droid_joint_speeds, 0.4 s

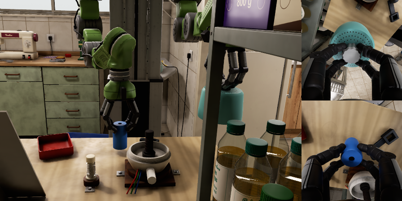R joints -17 -13 57 65 126 139 40, 470 -79 88, 0 0 -100, -23 97 0, 21, tips 19 -19 145, 18 19 145, -18 20 145, -18 -20 145. L joints 0 14 70 35 105 165 131, 581 198 252, 0 0 -100, -90 -44 0, 18, tips 19 16 146, 18 -18 146, -18 -15 146, -18 13 145. Torso joints 829. Base. Camera 1283 -79 409, -95 11 -28, 11 99 2

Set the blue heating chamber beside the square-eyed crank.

[0.00, 0.04, -0.15, 0.03, 0.11, -0.15, 0.11, 0.95, 0.003, -0.018, 0.010, -0.003, 0.030, 0.015, -0.003, 0.035, 0.017, -0.003, -0.035, 0.018, 0.00, -0.01, 0.01, 0.00, 0.00, 0.00, 0.00, 0.98, 0.000, 0.000, 0.000, 0.000, 0.002, -0.003, 0.000, 0.002, -0.002, 0.000, 0.000, -0.003, 0.000, 0.000, 0.000, 0.000]
